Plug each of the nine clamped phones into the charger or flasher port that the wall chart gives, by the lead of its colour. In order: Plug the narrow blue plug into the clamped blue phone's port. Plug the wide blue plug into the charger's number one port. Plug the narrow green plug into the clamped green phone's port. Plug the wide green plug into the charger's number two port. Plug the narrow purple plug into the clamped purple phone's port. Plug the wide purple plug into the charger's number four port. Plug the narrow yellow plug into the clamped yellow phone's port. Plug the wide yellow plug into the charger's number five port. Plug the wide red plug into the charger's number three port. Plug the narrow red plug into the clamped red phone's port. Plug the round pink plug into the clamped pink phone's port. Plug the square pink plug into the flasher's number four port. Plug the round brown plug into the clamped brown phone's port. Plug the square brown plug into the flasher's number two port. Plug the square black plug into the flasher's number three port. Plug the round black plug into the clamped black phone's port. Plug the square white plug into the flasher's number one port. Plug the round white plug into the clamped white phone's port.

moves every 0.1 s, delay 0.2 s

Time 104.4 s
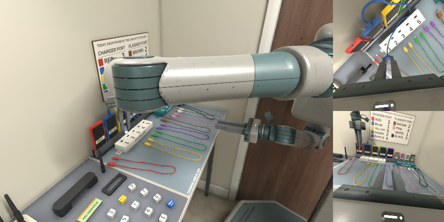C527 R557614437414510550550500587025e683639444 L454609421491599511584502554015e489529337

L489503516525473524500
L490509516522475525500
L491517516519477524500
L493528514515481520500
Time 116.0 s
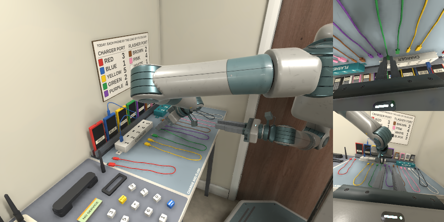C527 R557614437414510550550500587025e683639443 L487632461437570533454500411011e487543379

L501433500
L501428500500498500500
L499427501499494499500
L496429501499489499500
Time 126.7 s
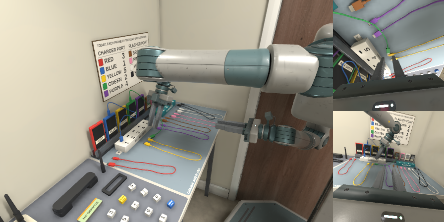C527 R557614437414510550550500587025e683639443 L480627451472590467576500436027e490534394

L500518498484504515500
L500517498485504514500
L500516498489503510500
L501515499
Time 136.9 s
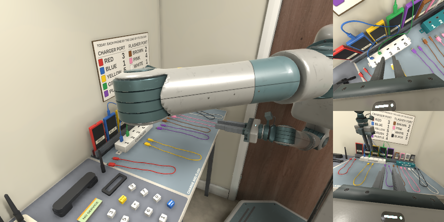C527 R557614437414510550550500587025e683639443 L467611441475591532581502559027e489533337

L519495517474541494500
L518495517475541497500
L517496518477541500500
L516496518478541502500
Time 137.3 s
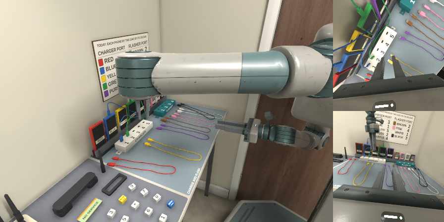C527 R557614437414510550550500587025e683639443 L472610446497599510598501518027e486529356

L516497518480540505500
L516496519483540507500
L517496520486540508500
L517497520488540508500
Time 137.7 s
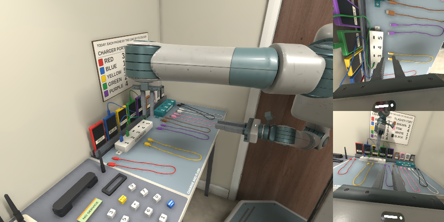C527 R557614437414510550550500587025e683639443 L476609452496599487596500473027e487527378

L517497520490540508500
L517498521492540508500
L518498521494541507500
L518498521496541506500
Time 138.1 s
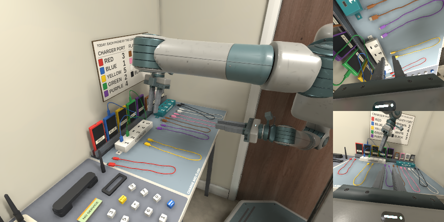C527 R557614437414510550550500587025e683639443 L481608459480595478575500434027e490524391

L519498521498541505500e504493510
L519498522499540504500e502493504
L520500522499540503500e501492501
L520504521500540503500
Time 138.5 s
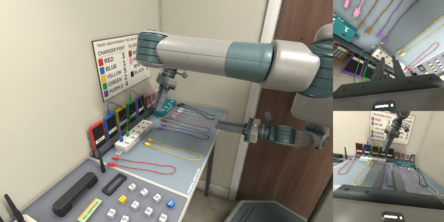C527 R557614437414510550550500587025e683639443 L486608465464592485539500408027e491523396

L520513520500538502500
L518524519500536501500
L515537515500529500500
L512544512500522500500
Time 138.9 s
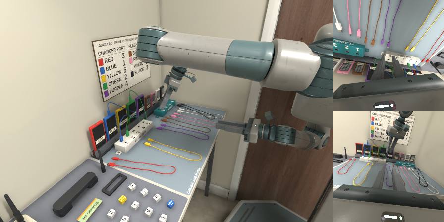C527 R557614437414510550550500587025e683639443 L492609473458591502495500400027e491521396

L508540507501513500500
L505531503501507500500
L503517501
hold
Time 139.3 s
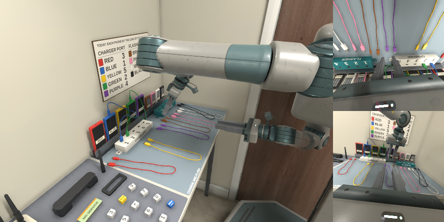C527 R557614437414510550550500587025e683639443 L496622477460591513468500405027e491528397

hold
hold
hold
hold
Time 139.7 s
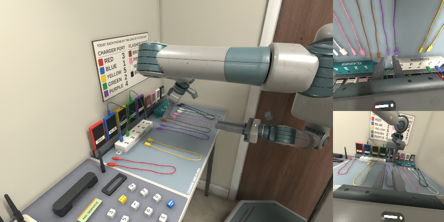C527 R557614437414510550550500587025e683639443 L496626477461591515466500406027e491531396

L500501500500500503496
L498504501502500507500
L496511501504501515500
L494515502507502521500
L495518503509502523500
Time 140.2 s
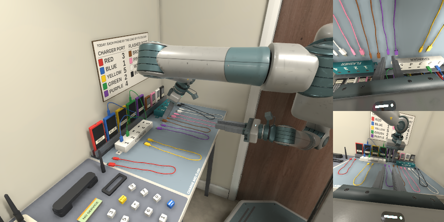C527 R557614437414510550550500587025e683639443 L496627477459590515466500406023e491531397

L495517503509502521500
L498516502507501515500
L499514501504501510500
L500513501
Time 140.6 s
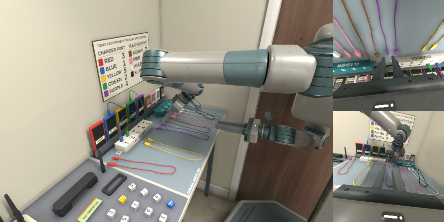C527 R557614437414510550550500587025e683639443 L494632478440577522464499407023e493539402

L501513500
L501510500
L501507499
L501504500
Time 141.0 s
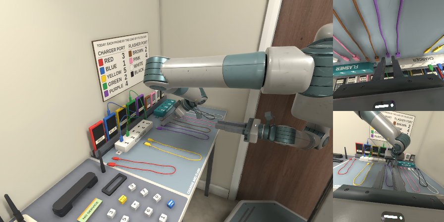C527 R557614437414510550550500587025e683639443 L493637478434571525464499407023e495544404

hold
hold
hold
hold
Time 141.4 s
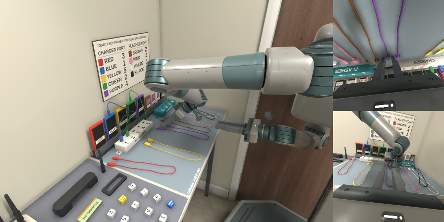C527 R557614437414510550550500587025e683639443 L493640478434571525464499407023e495546405

L501498500500500500477
hold
hold
hold
hold
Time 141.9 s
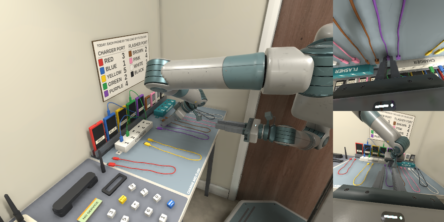C527 R557614437414510550550500587025e683639443 L493639478434571525464499407011e495546405

hold
L501497499
L501493499
L501484499
L501474500
L501464500e496474497
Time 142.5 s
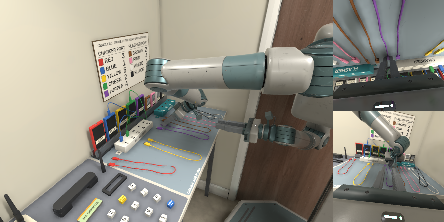C527 R557614437414510550550500587025e683639443 L493639478434571525464499407011e495545404

L501457500
L501449500
L501442500
L501435500500499500500
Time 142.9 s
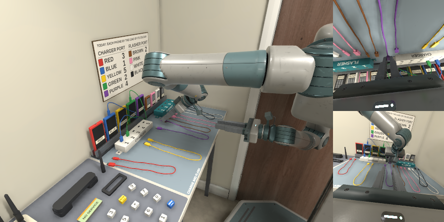C527 R557614437414510550550500587025e683639443 L493630478434571526463499407011e494538403

L501430500
L500428501500496500500
L498429501500491500500
L495436502499484499500e509461509
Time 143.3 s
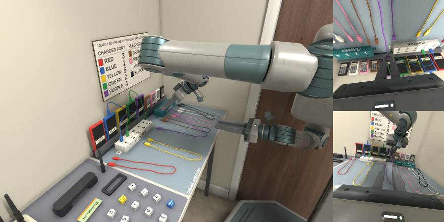C527 R557614437414510550550500587025e683639443 L493611478434571526464500407011e492526400

L491447504499476497500e513469520
L489462505499470496500
L488477506499465495500
L488489505500463495500
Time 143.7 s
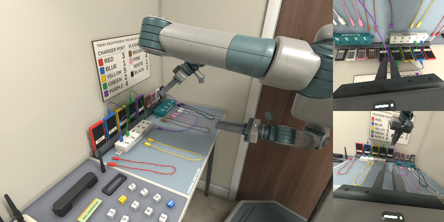C527 R557614437414510550550500587025e683639443 L491590479432572516477500403011e494513401

L488496505500462494500e521497538
L487499504502462494500e520498534
L487498505503462493500e521494532
L488498505504462492500e519498528
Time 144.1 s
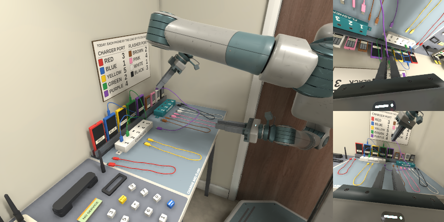C527 R557614437414510550550500587025e683639443 L487585480436576489516499401011e499511412

L488498505506462491500
L488499505508462491500
L489500505510463491500
L489501504511463491500
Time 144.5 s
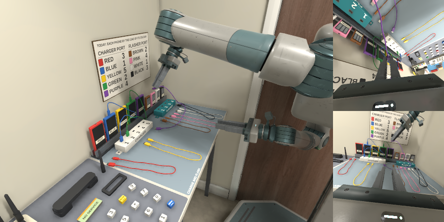C527 R557614437414510550550500587025e683639443 L482585482453582467556499417011e506510421

L490501504513463491500
L491501504516462491500
L492501504519462493500
L492501504521462494500
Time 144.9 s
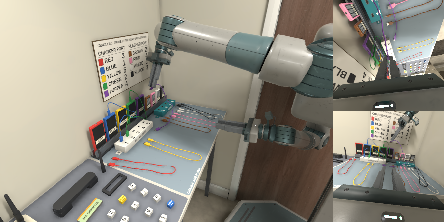C527 R557614437414510550550500587025e683639443 L479585484477590462585499447011e507515425

L493501504523462496500
L493501505525462498500
L495501506526462500500
L494501507528462502500
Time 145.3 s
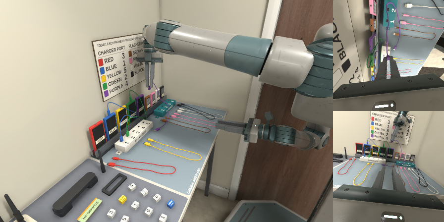C527 R557614437414510550550500587025e683639443 L476586485497597477599500486011e502517419

L491501509529462505500
L488501511529462509500
L486501512529462513500
L487501514528463517500e488509461
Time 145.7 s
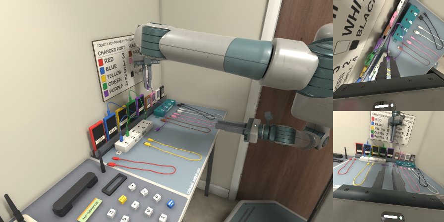C527 R557614437414510550550500587025e683639443 L473587487498600506596501528011e493518400

L487501514527463520500e493508475
L488502513525464522500e497510492
L488502513522466522500
L489503512518471520500
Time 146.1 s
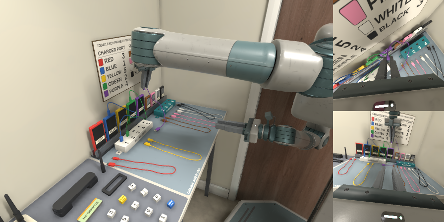C527 R557614437414510550550500587025e683639443 L468588491473592529576502565011e489520387

L490507510513478517500e505512522
L491511507508486512500e505509520
L492516505504492507500e504508515
L494516503
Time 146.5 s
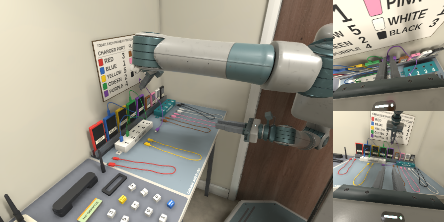C527 R557614437414510550550500587025e683639443 L464590495443576533550500587011e489524390

L496514502
L498509501
hold
hold
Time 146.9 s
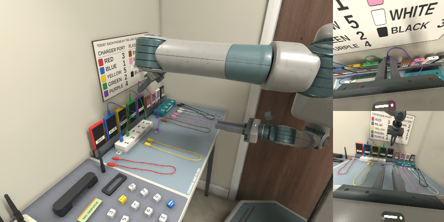C527 R557614437414510550550500587025e683639443 L461595496437571531544500590011e490526394

hold
hold
L502500500500500501500
L502501500
L502502500
